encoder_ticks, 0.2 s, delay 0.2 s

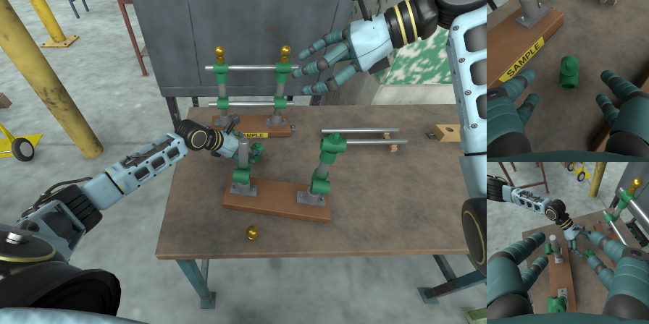R joints 78 -2 -29 58 82 -95 45, 551 86 399, -8 80 -60, 99 10 0, 55, tips 19 -35 131, 19 36 131, -19 35 131, -19 -35 131. L joints 26 44 -31 90 62 -44 75, 617 235 76, 65 -41 -64, -53 -85 0, 81, tips 18 49 131, 19 -49 131, -19 -49 131, -19 48 131. Torso joints 751. Base. Camera 127 32 608, 61 26 -75, 40 -92 0
2931,2026,1720,2706,2980,971,2557,55,19,-35,131,19,36,131,-19,35,131,-19,-35,131,2339,2554,1696,3074,2750,1551,2896,81,18,49,131,19,-49,131,-19,-49,131,-19,48,131,751,0,0,2048

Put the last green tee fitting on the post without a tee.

2931,2026,1720,2706,2980,971,2557,54,19,-35,131,19,35,131,-19,36,131,-19,-36,131,2337,2545,1691,3078,2715,1556,2928,81,18,49,131,19,-49,131,-19,-49,131,-19,48,131,751,0,0,2048
